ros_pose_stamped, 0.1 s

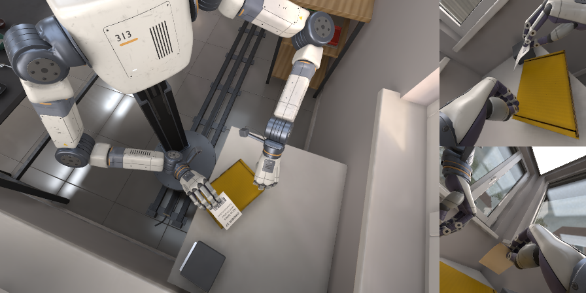R 491 -45 174, 93 16 -32, 32 5 95, 0, tips 15 41 124, 21 53 126, 4 52 126, -13 49 121, -28 49 109. L 509 124 133, 2 -3 -100, -67 74 -3, 0, tips 15 -42 124, 21 -52 126, 4 -50 125, -13 -50 122, -28 -53 109. Base. Camera 609 -113 923, -33 23 -91, 57 82 0
right_pose: {position: {x: 0.4909, y: -0.0446, z: 0.1740}, orientation: {x: 0.525, y: 0.620, z: 0.445, w: 0.377}}
right_gripper: {position: 0.0000}
right_thumb: {thumb_x: 0.0155, thumb_y: 0.0410, thumb_z: 0.1241}
right_index: {index_x: 0.0213, index_y: 0.0525, index_z: 0.1258}
right_middle: {middle_x: 0.0037, middle_y: 0.0522, middle_z: 0.1258}
right_ring: {ring_x: -0.0131, ring_y: 0.0485, ring_z: 0.1211}
right_little: {little_x: -0.0279, little_y: 0.0485, little_z: 0.1090}
left_pose: {position: {x: 0.5088, y: 0.1245, z: 0.1330}, orientation: {x: -0.358, y: 0.933, z: -0.017, w: 0.004}}
left_gripper: {position: 0.0000}
left_thumb: {thumb_x: 0.0148, thumb_y: -0.0421, thumb_z: 0.1244}
left_index: {index_x: 0.0211, index_y: -0.0522, index_z: 0.1256}
left_middle: {middle_x: 0.0038, middle_y: -0.0499, middle_z: 0.1253}
left_ring: {ring_x: -0.0129, ring_y: -0.0504, ring_z: 0.1217}
left_little: {little_x: -0.0279, little_y: -0.0529, little_z: 0.1093}
base: {forward: 0.0000, left: 0.0000, turn_left: 0.000}

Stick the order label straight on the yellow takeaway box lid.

right_pose: {position: {x: 0.4691, y: 0.0050, z: 0.1701}, orientation: {x: 0.550, y: 0.622, z: 0.417, w: 0.370}}
right_thumb: {thumb_x: 0.0172, thumb_y: 0.0486, thumb_z: 0.1214}
right_index: {index_x: 0.0208, index_y: 0.0476, index_z: 0.1240}
right_middle: {middle_x: 0.0039, middle_y: 0.0495, middle_z: 0.1247}
right_ring: {ring_x: -0.0132, ring_y: 0.0487, ring_z: 0.1212}
right_little: {little_x: -0.0278, little_y: 0.0485, little_z: 0.1090}
left_pose: {position: {x: 0.5098, y: 0.1276, z: 0.1330}, orientation: {x: -0.351, y: 0.936, z: -0.015, w: 0.007}}
left_thumb: {thumb_x: 0.0148, thumb_y: -0.0451, thumb_z: 0.1224}
left_index: {index_x: 0.0207, index_y: -0.0489, index_z: 0.1244}
left_middle: {middle_x: 0.0040, middle_y: -0.0484, middle_z: 0.1245}
left_little: {little_x: -0.0278, little_y: -0.0534, little_z: 0.1093}
base: {forward: -0.0001, left: 0.0002, turn_left: 0.000}
